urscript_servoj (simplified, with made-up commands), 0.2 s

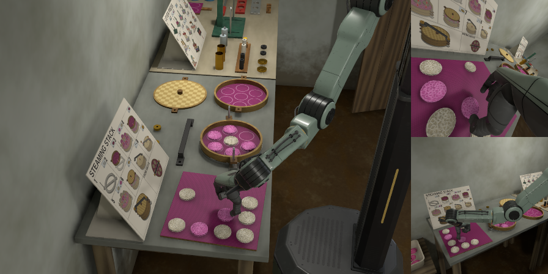R joints -66 37 54 -35 -105 109, 429 486 52, 0 -1 -100, 67 -74 1, 40, tips 19 15 141, 19 97 142, 8 52 89, -13 49 80. Torso joints 698. Base. Camera 176 1644 1214, 22 -77 -60, -96 -27 0
servoj([-1.1508, 0.6526, 0.9339, -0.6099, -1.8322, 1.8942])
rq_move(165)
set_thumb([0.019, 0.015, 0.141])
set_index([0.019, 0.097, 0.142])
set_middle([0.008, 0.052, 0.089])
set_ring([-0.013, 0.049, 0.080])
set_torso([0.698])
set_base([0.000, 0.000, 0.0000])

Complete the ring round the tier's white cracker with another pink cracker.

servoj([-1.1524, 0.6648, 0.8832, -0.5989, -1.7990, 1.9199])
rq_move(166)
set_thumb([0.019, 0.016, 0.140])
set_index([0.019, 0.096, 0.142])
set_base([0.000, 0.000, -0.0004])
